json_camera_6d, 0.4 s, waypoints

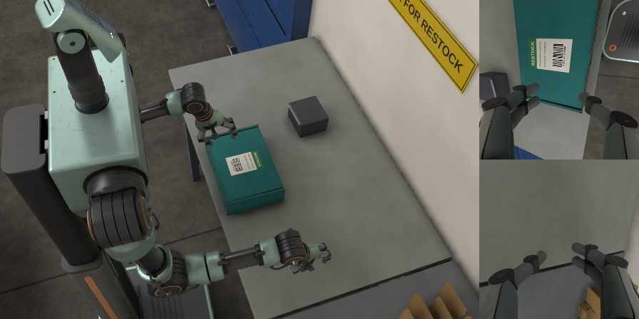R 218 301 1459, 39 34 86, 82 -56 -15, 38, tips 0 -28 146, 12 27 147, -12 27 146. L -62 -72 1644, 31 46 83, -90 41 11, 59, tips 0 39 146, 12 -38 147, -12 -37 147. Base. Camera 1475, 0 -57 -82
{"right": {"position": [0.218, 0.301, 1.459], "rotation": [-0.428, -0.758, 0.492, 0.816, -0.558, -0.149], "gripper": 0.038, "thumb": [0.000, -0.028, 0.146], "index": [0.012, 0.027, 0.147], "middle": [-0.012, 0.027, 0.146]}, "left": {"position": [-0.062, -0.072, 1.644], "rotation": [0.296, 0.787, -0.541, -0.905, 0.413, 0.106], "gripper": 0.059, "thumb": [0.000, 0.039, 0.146], "index": [0.012, -0.038, 0.147], "middle": [-0.012, -0.037, 0.147]}, "base": [0.000, 0.000, 0.000]}

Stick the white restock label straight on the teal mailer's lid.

{"right": {"position": [0.221, 0.302, 1.460], "rotation": [-0.428, -0.759, 0.491, 0.817, -0.557, -0.148], "gripper": 0.039, "thumb": [0.000, -0.029, 0.146], "index": [0.012, 0.028, 0.147], "middle": [-0.012, 0.027, 0.146]}, "left": {"position": [-0.066, -0.084, 1.646], "rotation": [0.296, 0.795, -0.529, -0.893, 0.427, 0.142], "gripper": 0.059, "thumb": [0.000, 0.039, 0.146], "index": [0.012, -0.038, 0.147], "middle": [-0.012, -0.038, 0.147]}, "base": [0.000, 0.000, 0.000]}
